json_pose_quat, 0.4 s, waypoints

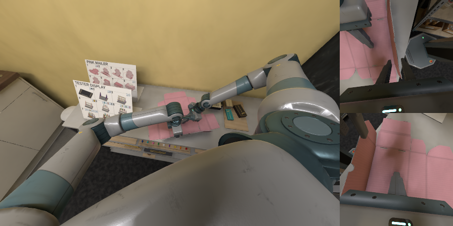R 438 -301 889, 13 47 -87, 96 -26 1, 0. L 349 -194 977, -2 -9 -100, -97 26 0, 35. Base. Head -26 57. Camera 114 -32 1655, 48 -23 -84, -44 -90 0
{"right": {"position": [0.438, -0.301, 0.889], "rotation": [0.149, -0.769, -0.588, -0.202], "gripper": 0.000}, "left": {"position": [0.349, -0.194, 0.977], "rotation": [0.036, 0.609, -0.792, 0.029], "gripper": 0.035}, "base": [0.000, 0.000, 0.000], "head": [-0.451, 1.001]}

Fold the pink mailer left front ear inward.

{"right": {"position": [0.435, -0.302, 0.876], "rotation": [0.149, -0.771, -0.588, -0.193]}, "left": {"position": [0.336, -0.109, 0.945], "rotation": [0.025, 0.606, -0.795, 0.020], "gripper": 0.000}}
